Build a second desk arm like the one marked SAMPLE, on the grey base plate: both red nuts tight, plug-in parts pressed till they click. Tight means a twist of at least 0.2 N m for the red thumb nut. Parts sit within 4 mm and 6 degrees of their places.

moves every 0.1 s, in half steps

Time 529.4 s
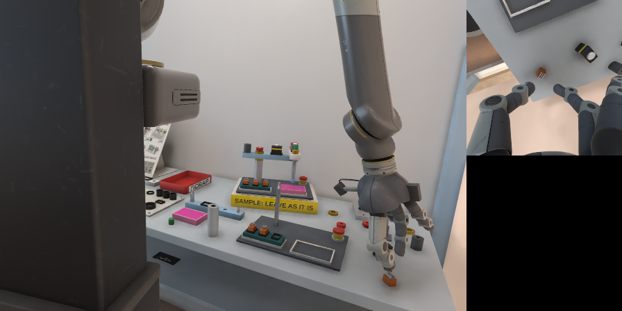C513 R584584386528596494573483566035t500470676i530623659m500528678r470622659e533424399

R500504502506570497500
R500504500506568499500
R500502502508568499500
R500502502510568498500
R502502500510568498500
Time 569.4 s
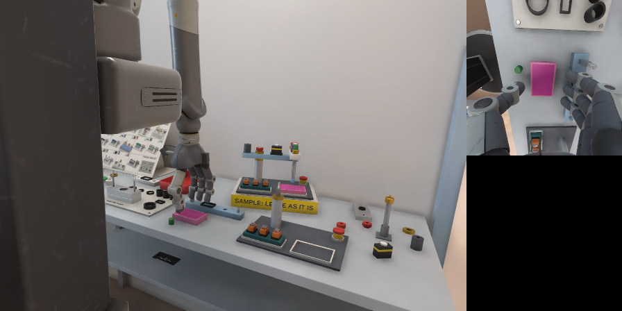C513 R468587457502600503548496588074t500450676i530547678m500547678r470547678e461422436

R502540500
R500538502t500504500i500496500m500496500r500496500
R498530500t500505500m500495500
R500518500t500505500i500496500r500496500
R500508500500500500500t500505500m500498500
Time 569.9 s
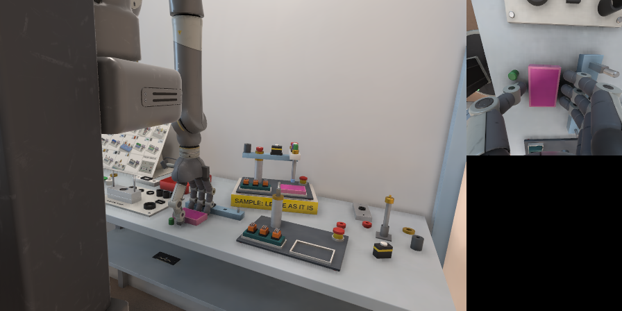C513 R468596456502600504548496588068t500453676i530544678m500544678r470544678e463429440

Rt500510499i500495500m500496500r500495500
Rt500515498i500492499m500493499r500492499
R502504502t500522495i500489498m500489498r500489498
Rt500522495i500488498m500488498r500488498
Rt500520495i500488498m500488498r500488498
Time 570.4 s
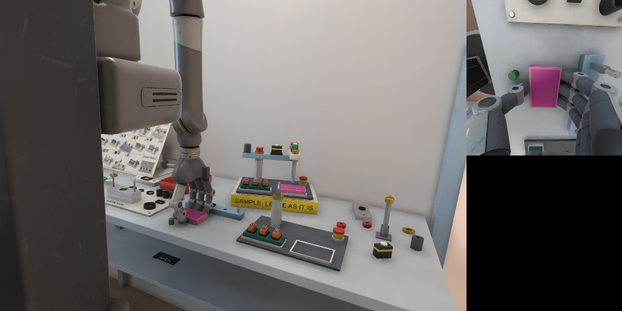C513 R468597456501600503548497588053t500461675i530538677m500538677r470538677e464430440

R500496502i500488498
R500488500t500520495
R500468498
R500444500
R500446500
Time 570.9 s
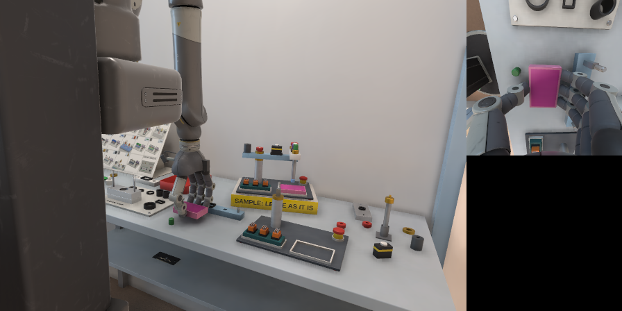C513 R468589456502600504548496588052t500461675i530537677m500537677r470537678e462423436

R500474500
hold
hold
hold
R513480481
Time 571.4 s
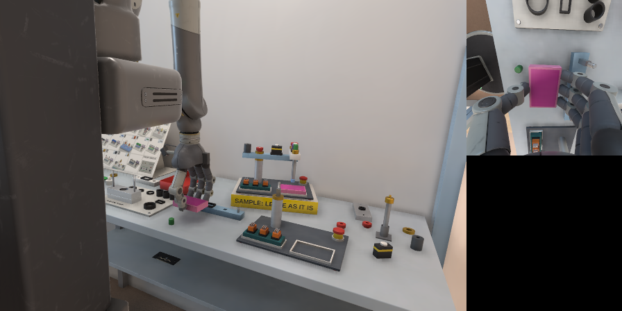C513 R468586456502600504548496588052t500461675i530537677m500537677r470537678e461420435

R528464461
R545466433
R560476412
R569482409
R576486411500498500500
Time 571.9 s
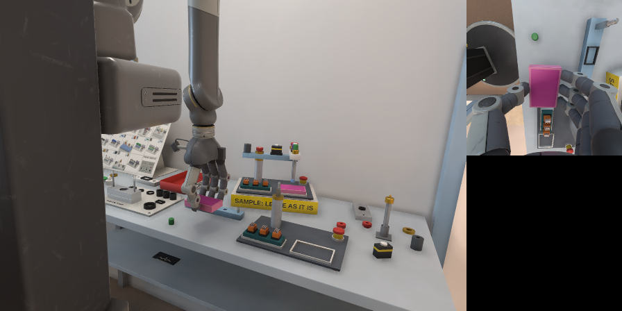C513 R482579438502600504548496588052t500461675i530537677m500537677r470537678e476411424

R581488417
R586490426
R596494436498500500500
R604496447
R611498460
